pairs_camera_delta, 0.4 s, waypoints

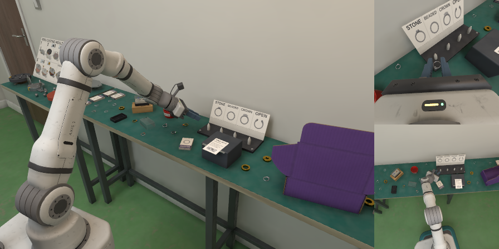R 42 -36 1160, 81 39 45, 25 47 -85, 20. Base. Camera 1442, -3 -87 -50

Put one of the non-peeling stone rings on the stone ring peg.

position x=+22 y=+4 z=+8 rotation rx=+0.3 ry=-0.7 rz=-0.8 grip=-3
